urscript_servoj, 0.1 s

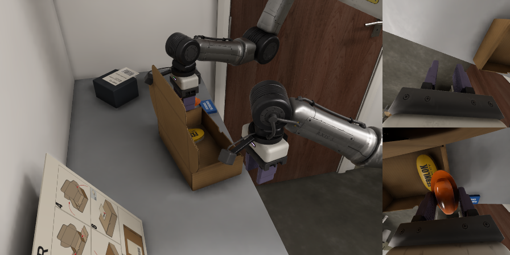R joints 18 -1 -18 92 5 -110 14, 487 -119 115, 0 0 -100, 9 -100 0, 49. L joints 13 20 -16 110 25 -115 28, 435 249 152, 0 1 -100, 9 -100 -1, 34. Torso joints 592. Base. Camera 743 689 686, -25 -74 -62, -94 33 -1
servoj([0.3226, -0.0182, -0.3083, 1.6118, 0.0854, -1.9253, 0.2423]) # right
rq_move(121) # right
servoj([0.2251, 0.3564, -0.2752, 1.9205, 0.4331, -2.0130, 0.4904]) # left
rq_move(164) # left
set_torso([0.592])
set_base([0.000, 0.000, 0.0000])

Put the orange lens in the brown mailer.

servoj([0.3948, -0.0336, -0.4791, 1.5344, 0.1592, -1.9000, 0.4147]) # right
rq_move(148) # right
set_base([0.000, 0.000, -0.0001])
